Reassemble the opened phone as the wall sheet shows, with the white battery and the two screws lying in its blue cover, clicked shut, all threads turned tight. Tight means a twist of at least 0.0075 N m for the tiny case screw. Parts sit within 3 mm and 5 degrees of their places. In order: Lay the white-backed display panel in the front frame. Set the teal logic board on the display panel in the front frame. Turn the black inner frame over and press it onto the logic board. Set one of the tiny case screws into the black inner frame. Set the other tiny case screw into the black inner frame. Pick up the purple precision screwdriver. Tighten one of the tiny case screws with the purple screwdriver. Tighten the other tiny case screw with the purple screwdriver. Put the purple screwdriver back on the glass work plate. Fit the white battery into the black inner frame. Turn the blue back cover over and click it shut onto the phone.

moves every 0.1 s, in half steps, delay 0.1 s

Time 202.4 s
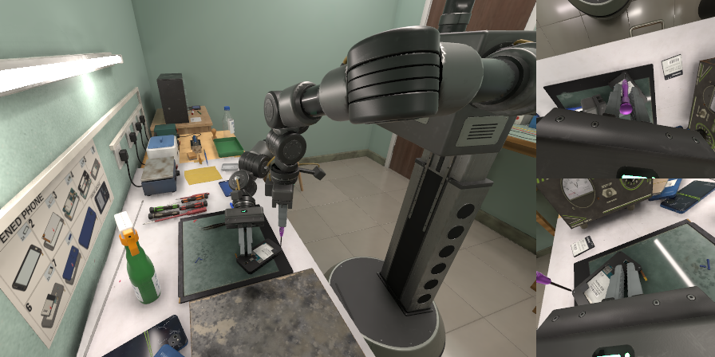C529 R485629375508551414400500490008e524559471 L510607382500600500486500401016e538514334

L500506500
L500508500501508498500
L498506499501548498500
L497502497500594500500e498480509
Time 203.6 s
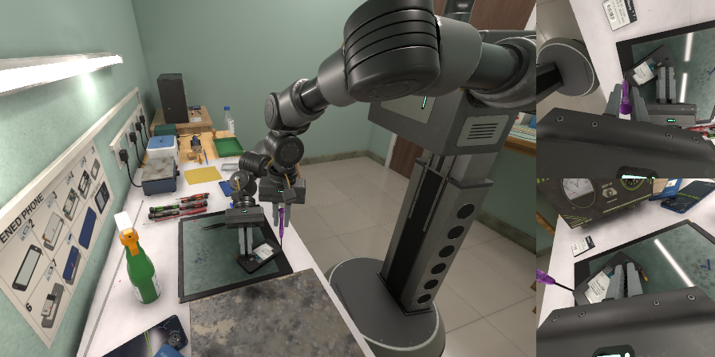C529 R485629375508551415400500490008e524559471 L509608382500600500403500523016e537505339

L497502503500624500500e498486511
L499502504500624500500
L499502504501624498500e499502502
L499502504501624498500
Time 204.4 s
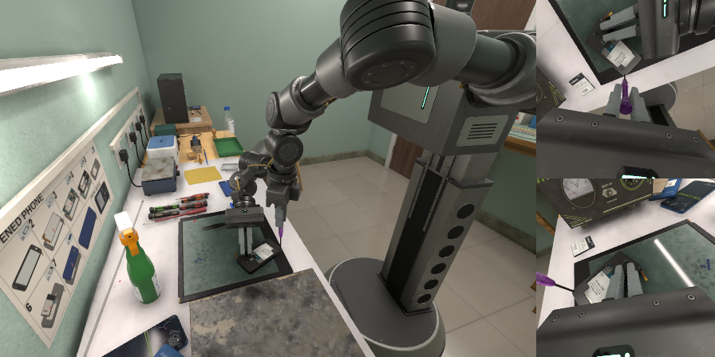C529 R485629375508551414400500490008e524559471 L509608383499600500543500590016e536502342

L503502500500624500500e500508497
L501502498500622500500
L504502498500624500500e501498498
L503502497500626500500e501498498
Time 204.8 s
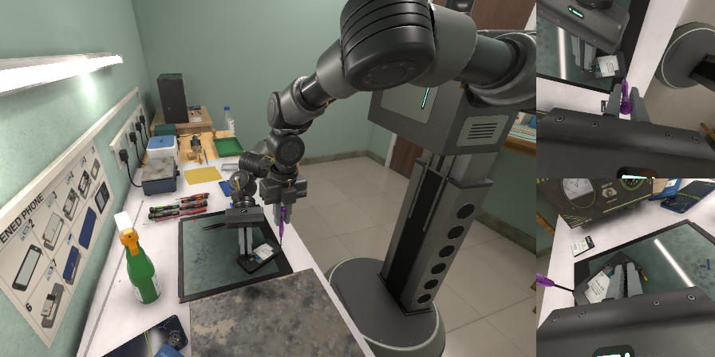C529 R485629375508551415400500490008e525559471 L509608384499600500597501524016e536502342

L503502497498624499500
L501502496500616497500
L500502497498574499500
L498502499500528500500
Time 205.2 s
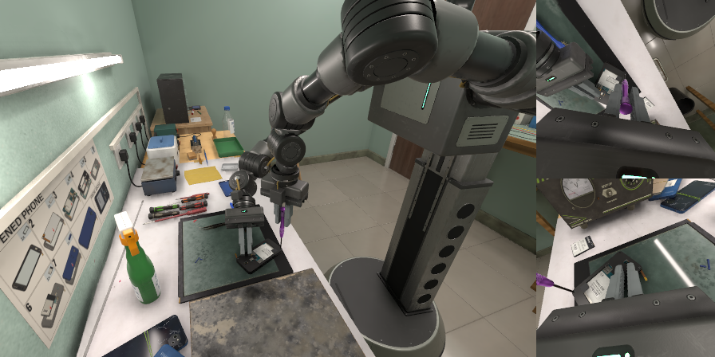C529 R485629375508551415400500490008e524559471 L510608383500600500586500449016e536500342

L500502500
hold
hold
L500496500
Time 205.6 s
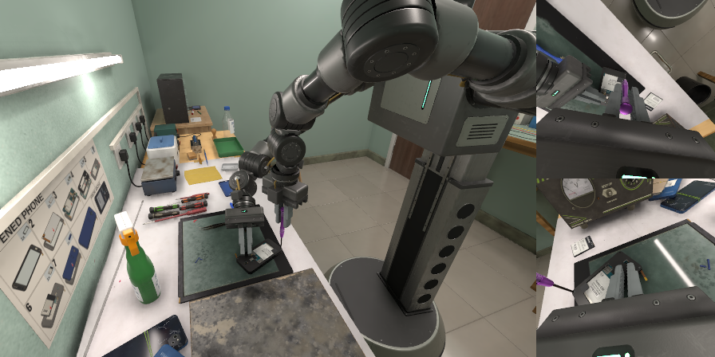C529 R485629375508551415400500490008e524559471 L510608383500600500572500431016e536499343

L500492500500492500500
L497494500500450500500
L496498502500406500500
L496498502500382500500
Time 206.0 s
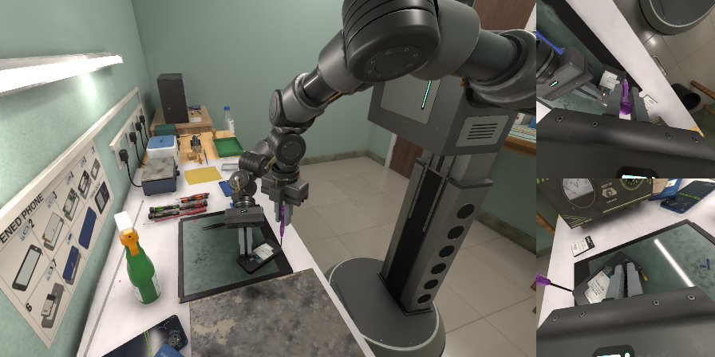C529 R485629375508551414400500490008e524559471 L510607383500600500581500441016e537499342

L495496503500378500500
L496498502500376500500
L496500502500376500500
L496500499500376500500e501520490
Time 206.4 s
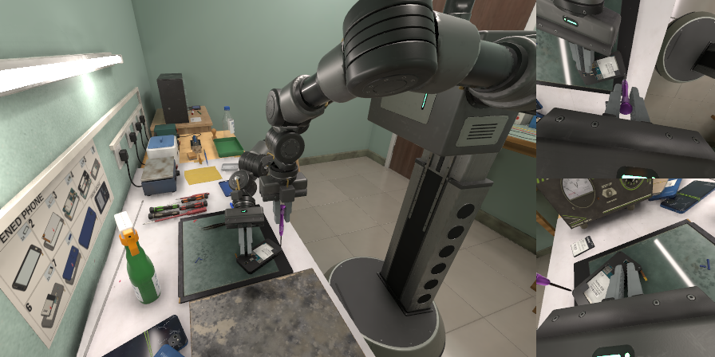C529 R485629375508551414400500490008e524559471 L509607383500600500594500534016e537505339

L496500499500376500500
L497500497500376500500
L497502497500374500500
L495500496500376500500
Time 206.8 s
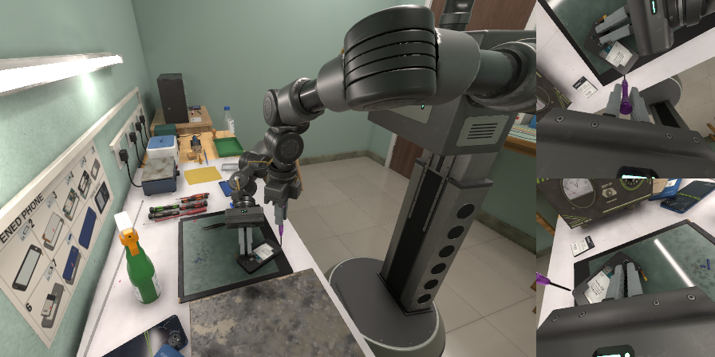C529 R485629375508551414400500490008e525559471 L509607383500600500532500595016e537510337

L498500496500376500500e502516491
L498500496500378500500e500498503
L498500496500378500500
L501500496500376500500e501500498
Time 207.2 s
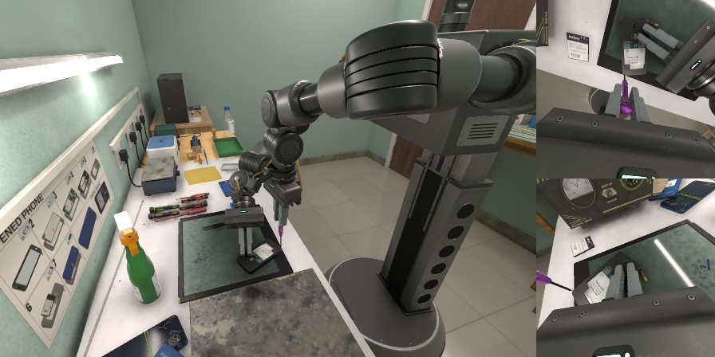C529 R485629375508551415400500490008e525559471 L508607382500600500457500590016e537513335

L502502494500374500500e501496498
L503500497500376500500
L504500498501376498500e501498498
L503500500501376498500
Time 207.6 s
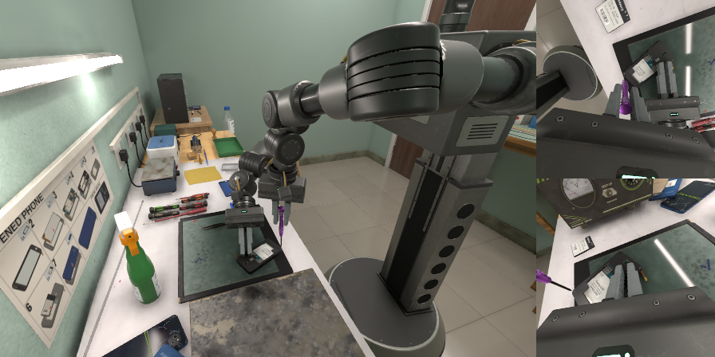C529 R485629375508551414400500490008e524559471 L509607382500600500401500512016e538513334

L501500498500378500500e500496503
L504502498498376499500e500498500
L503498503500376500500e500496500
L503500503500374500500e499496504
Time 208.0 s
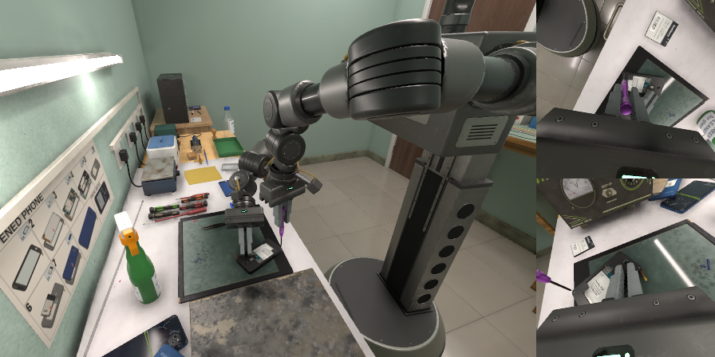C529 R485629375508551414400500490008e524560471 L509607382500600500428500430016e538513334

L500502503500384500500
L499500502500424500500
hold
hold
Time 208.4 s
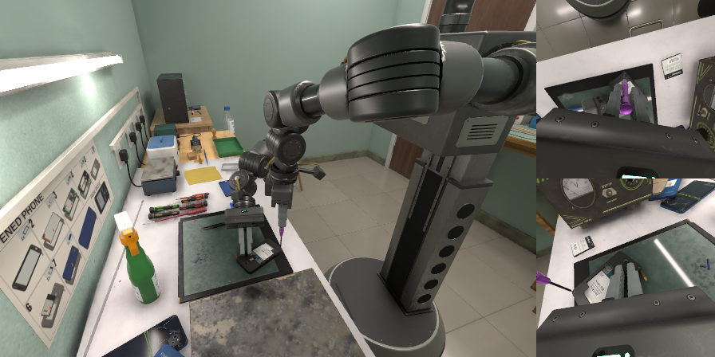C529 R485629375508551414400500490008e524560471 L510607382500600500486500401016e538513334

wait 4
L501502498
L503504497
L503506497
hold
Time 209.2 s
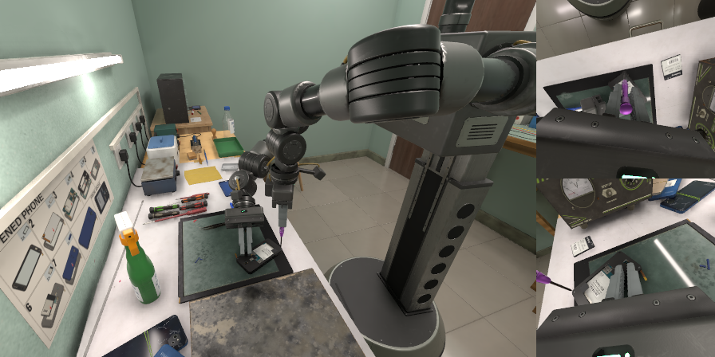C529 R485629375508551414400500490008e524560471 L510607382500600500486500401016e538514334

L500506500
L499508502500508500500
L497506500500548500500e498488506
L497502497500592500500
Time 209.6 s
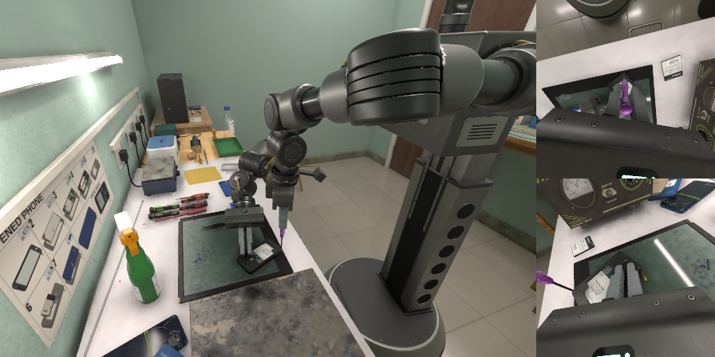C529 R485629375508551414400500490008e524560471 L510608382500600500484500401016e538515334

L497502497500616500500
L496502499500620500500
L494502500500620500500e497476513
L494502500500622500500
